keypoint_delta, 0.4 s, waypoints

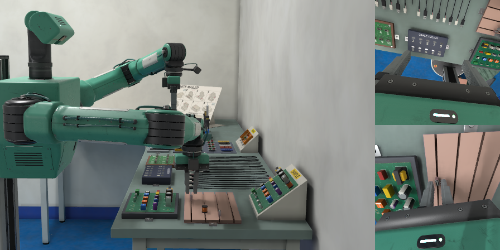R 17 457 1589, -1 100 -1, 99 1 14, 15. L -51 211 1866, 0 100 0, 2 0 -100, 110. Camera 503, 0 15 99, 100 -1 0

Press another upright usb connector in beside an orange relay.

R499511501501500499501499499 L500500500501500500500501500
